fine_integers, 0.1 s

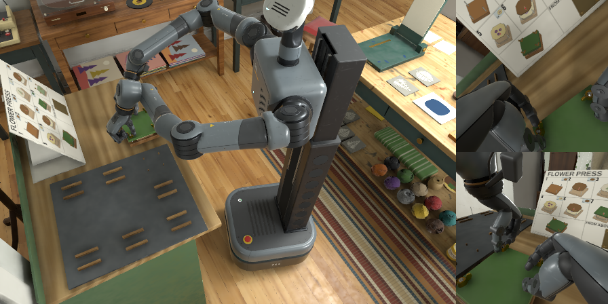R 598 -202 62, -20 54 -81, 88 46 9, 3, tips 17 32 123, 25 61 125, 6 44 75, -13 40 67. L 619 -81 56, -23 -2 -97, -92 -33 22, 11, tips 16 -16 123, 23 -43 115, 6 -44 75, -13 -40 67. Base. Camera 364 831 1046, -10 -62 -78, -99 15 0
59782,-20190,6168,-13189,-22533,-5296,342,1696,3228,12326,2474,6076,12481,560,4364,7464,-1308,4002,6691,61901,-8148,5624,24348,-17138,-2636,1111,1632,-1565,12341,2329,-4259,11549,560,-4392,7496,-1312,-4043,6662,0,0,0

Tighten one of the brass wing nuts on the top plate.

59542,-20350,4342,-13143,-22568,-5203,1752,495,1766,12404,2463,6067,12483,560,4374,7457,-1310,4002,6702,62415,-8744,5310,21895,-20518,-2953,1127,1620,-1556,12338,2356,-4324,11552,560,-4388,7538,-1315,-3965,6635,4,0,2
